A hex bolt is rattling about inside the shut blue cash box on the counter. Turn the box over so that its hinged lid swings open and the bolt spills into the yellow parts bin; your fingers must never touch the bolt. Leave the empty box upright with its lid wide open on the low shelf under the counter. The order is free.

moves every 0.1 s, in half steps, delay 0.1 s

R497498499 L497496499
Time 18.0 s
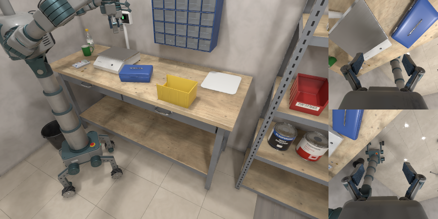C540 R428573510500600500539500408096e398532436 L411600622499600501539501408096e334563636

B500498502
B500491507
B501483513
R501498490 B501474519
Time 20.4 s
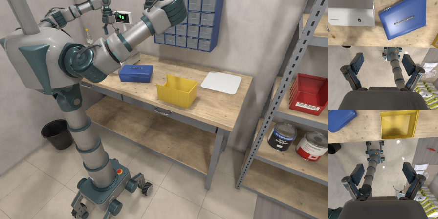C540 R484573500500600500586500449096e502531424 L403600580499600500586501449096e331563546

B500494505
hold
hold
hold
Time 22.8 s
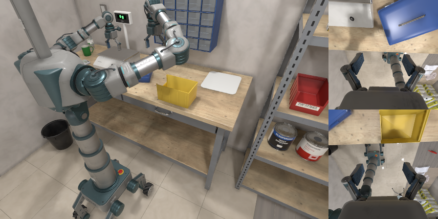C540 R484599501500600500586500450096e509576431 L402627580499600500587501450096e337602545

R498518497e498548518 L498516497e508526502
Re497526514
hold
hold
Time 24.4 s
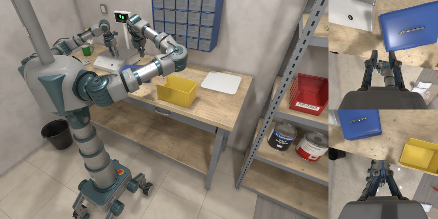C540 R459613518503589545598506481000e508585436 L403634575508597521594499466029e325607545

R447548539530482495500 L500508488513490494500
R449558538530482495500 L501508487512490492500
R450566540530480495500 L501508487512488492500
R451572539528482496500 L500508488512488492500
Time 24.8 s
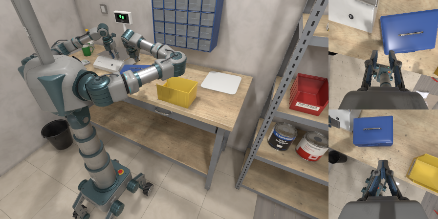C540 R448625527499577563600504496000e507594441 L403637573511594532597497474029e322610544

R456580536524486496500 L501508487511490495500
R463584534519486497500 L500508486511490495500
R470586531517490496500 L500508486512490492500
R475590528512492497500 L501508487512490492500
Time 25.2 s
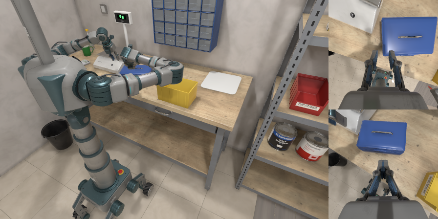C540 R439644535495568573600501506000e504608446 L403639570513590541598494482029e319612544

R480592525509494499500 L500508488513488494500
R487592520 L500506488513490494500
R494590516504500499500 L501502490507494496500
R499586513 L501500494502498499500
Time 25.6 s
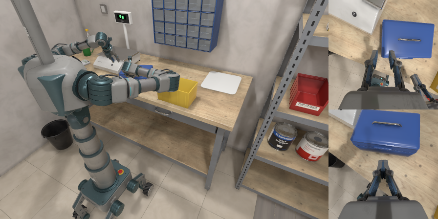C540 R436664541493565576600500509000e500622448 L403641569514586549599491488029e319614543

R504580509
R504570507
R503542501
hold
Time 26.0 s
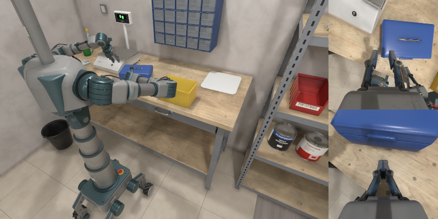C540 R436679543493564576600500509000e497630447 L403641569513586549599491488029e319614543

hold
hold
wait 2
R501496497 L499494496
R502494496 L501494494
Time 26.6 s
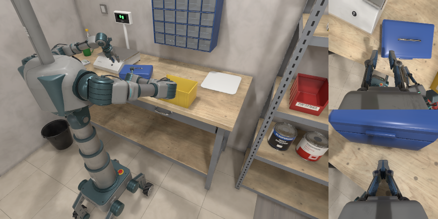C540 R437679542493564576600500509000e497630447 L403641568513586549599491488029e319614543

hold
hold
L501496497
hold
R501496509
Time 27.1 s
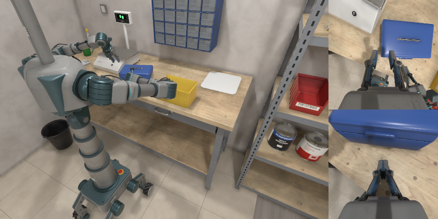C540 R437679542493564576600500509000e498630447 L404641568513586549599491488029e319614543

R502494537 L499496496
R505492559 L499494496
R504490564 L498494497
R502484551
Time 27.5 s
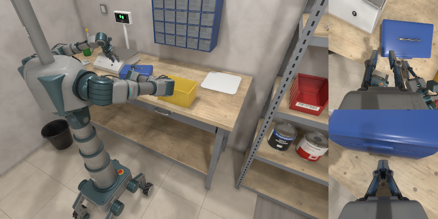C540 R438678554493564576600500509000e493628453 L403640568513586549599491488029e319614543

R501476523
R501460504501498502500 L499494496
R502450499 L499492496
R503438505 L499494496
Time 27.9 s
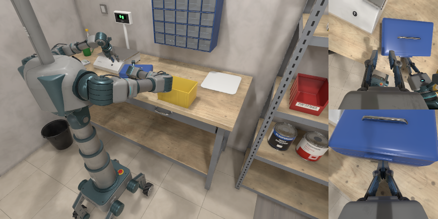C540 R438672557492565576600501510000e493623455 L403640568513586549599491488029e319614543

R503428515502500499500 L499496496
R504420524 L498496497
R504418531 L498494497
R505418540
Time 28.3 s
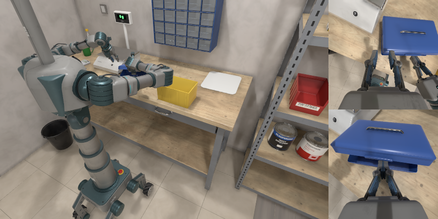C540 R439656561493565576600500509000e493614459 L403640568513586549599491488029e318614543

R506420549 L501494497
R506428553 L503512508
R505438554 L508548526
R505450552 L513576542
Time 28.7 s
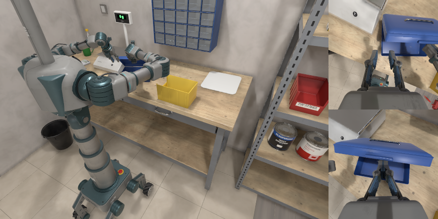C540 R440641573493565576600500509000e488604465 L403644570513586549599492488029e318616543

R506464542 L515584548e508530495
R504474528 L511568538
L505532516
R501492497
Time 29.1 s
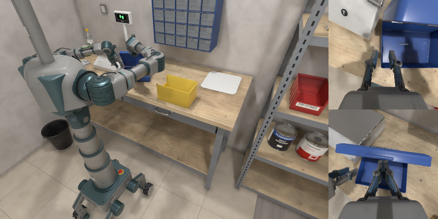C540 R440637581493565576600500509000e484601469 L406659579513587548599492488029e320621542

hold
hold
hold
L506530527
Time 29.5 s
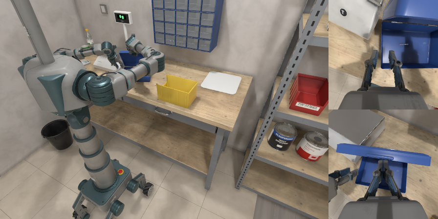C540 R441636581493564576600500509000e484601469 L406658578513586549599491488029e319621542

L512562554499498498500
L515576555
L513572546
L510560534
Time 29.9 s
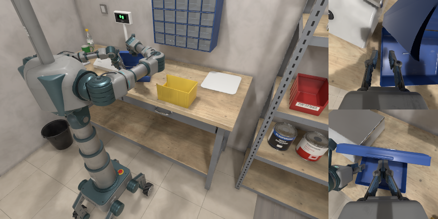C540 R441636581493564576600500509000e484601469 L408674590513587548599491489029e324627541

R499498496 L506546524503500501470e519514497
R499508491 L505522511
R499520484 L503502501502500499500
R498528468
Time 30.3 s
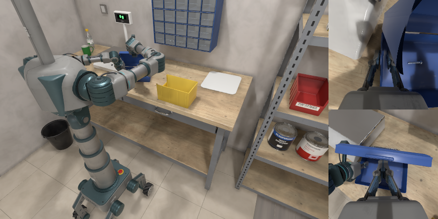C540 R440639580493564576600500509000e485603468 L409681594513586549599492489002e326629540

R498532449 L504494495
R511520426
R524506408 L504490495
R532498400 L507472496502502511500
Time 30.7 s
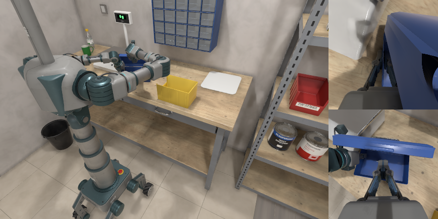C540 R442644565493564577600500509000e494606459 L409681594513586549599491489002e326629540

R537498399498500501500 L509450496501502521500
R541494399494506502500 L511436495500502526500
R544492402489512502500 L508434495500502529500
R544488407483520504500 L503430498496504531500
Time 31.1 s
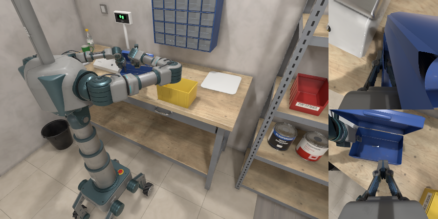C540 R451643544496566575600501505000e506605443 L411670594497587550599510489003e335622542

R543486412479524504500 L498428504496504534500
R540484419476526504500 L495426503496506534500
R537484425476528504500 L493428504498506533500
R536482431476528504500 L492434505498508533500
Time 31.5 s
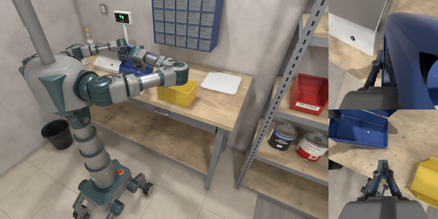C540 R460640526507577563599504485000e511600434 L410656596477584549593534484003e346613543

R536482431476526504500 L491438508498508533500e553456494
R538480427474526505500 L491442508498510533500e549458492
R542480422474526505500 L489444509499510534500e547464488
R545480416474522505500 L490446507499512534500e544470488
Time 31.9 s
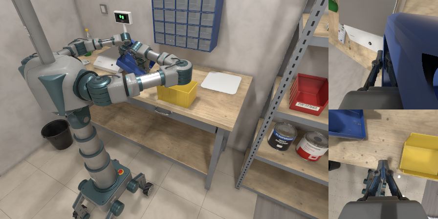C540 R469637511514587547594503465000e514595426 L409644598460577550580556478003e355604542

R546482410476516504500 L492448505500514533500e538468489
R547484407481510503500 L493456504501516531500
R546486406483504504500 L494460506501518531500
R547484407486502504500 L498458504501520531500
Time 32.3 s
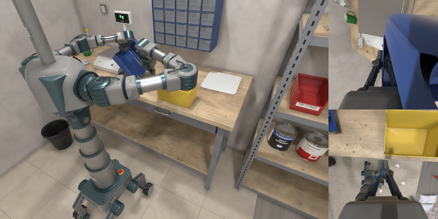C540 R480634491515593533591500458000e517593408 L408635600450565557561573470003e360598540

R547488407488500503500 L499454503501522528500
R547488407489498502500e495500401 L502438503502526525500
R545488408488498503500 L508416505500528519500
R544488407489498502500 L514396500500526507500
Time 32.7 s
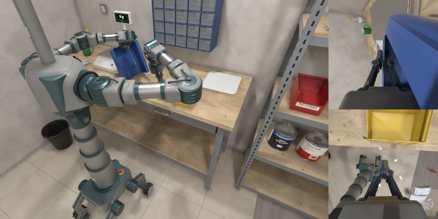C540 R492632472512596525591499458000e516594386 L410623602449552568537585463005e360591540

R546490406491496504500 L514388496496522501500
R547490404491494504500 L511388495493518497500
R549490406492494503500 L507394500495516496500
R548492409492492503500 L504402502497512495500e503452486
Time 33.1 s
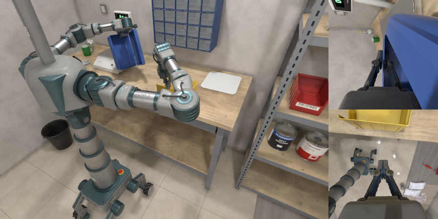C540 R502631452509597520592499462000e509597364 L413600603458552575528586456003e359580538

R548492409493490504500 L500412500497510495500e507454486
R548490409495490503500 L499444498e510474489
R542492415497490502500 L495476496e508494495
R525494448498492501500 Le508500497
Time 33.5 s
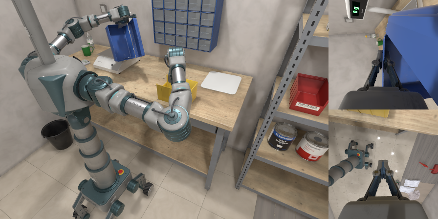C540 R513630433505598518595501469000e499600347 L414589603462552577526586455003e359574537

hold
L496494498493500497500
L496494498492500495500
hold
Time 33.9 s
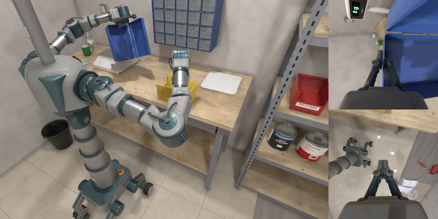C540 R515630431505598517596501470000e498600346 L414589604462553576526585454003e359574537

hold
R497496495
L495490492
L492490491
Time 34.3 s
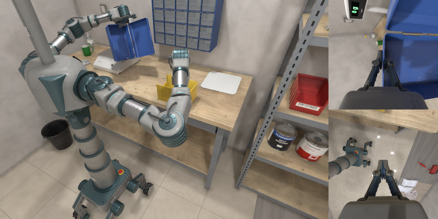C540 R515630430505598517595501470000e498600346 L414589603462553576526585454003e359574537

hold
hold
hold
hold
B499496500
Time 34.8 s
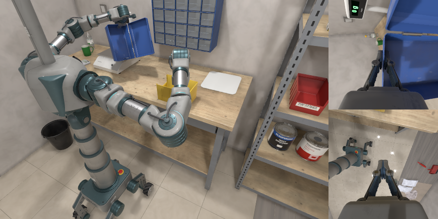C540 R515630431505598517595501470000e498600346 L413589603462553576526585454003e358574537

B497489500
R498498494500500500500 B494479500
R503500491 B490469500
B487460501
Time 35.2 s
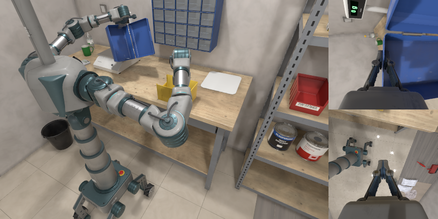C540 R517629427505599516596500470000e504600339 L416590600462553576527585454003e365574530

B486453501
L512486482497500495500 B484447501
B482443501
B481440501
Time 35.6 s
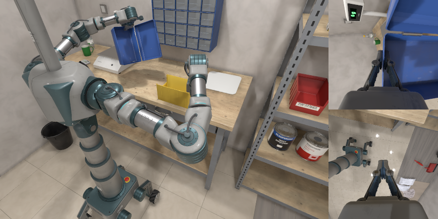C540 R534630410505598517596500470000e520600322 L433589582462553576527585454003e381574512

B480437500
B480437500
B480438501
B481440501
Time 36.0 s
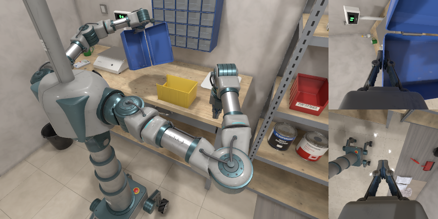C540 R554630388505598517596500471000e540600301 L452589560462553576527585454003e400574491

B483444501
B485450500
B486457500
B489465500
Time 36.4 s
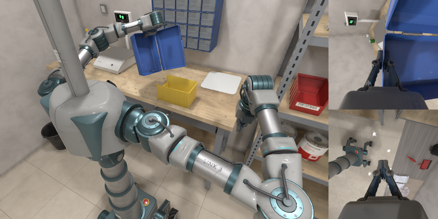C540 R572630370504598517596501471000e557600284 L470589541461553576527585454003e415574474

B492473500
B495483500
L489496502 B497493500
hold
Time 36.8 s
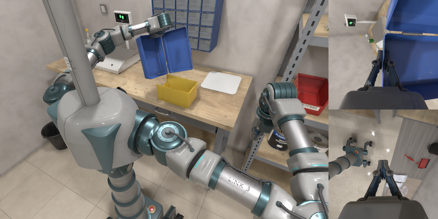C540 R579630362504598517596501471000e563600278 L477589533461553575527585454003e419574468

hold
hold
hold
hold
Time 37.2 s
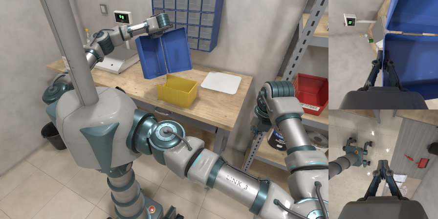C540 R577629363505598517596500471000e562600278 L474590535461553575527584454003e420574468

R505500492 L547484474496510498500 B500500500
L586480463496520501500
L601480458494526499500
L597480458494526499500
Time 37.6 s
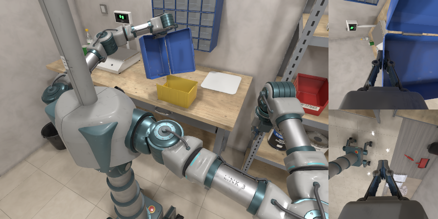C540 R578630363505598517596500471000e562600278 L487588530467553578520585451003e431573463

L594482460496524501500
L590484462496524501500
L587488462494526499500
L584488464496528498500
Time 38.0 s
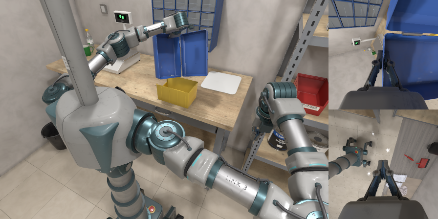C540 R578630362505598517596501471000e562600278 L509586523481554582508584447003e445573454

L575488468498530497500e547500462
L561490472501530497500e528500477
L530494483508524502500e504502499
L503498493516514506500e490506511
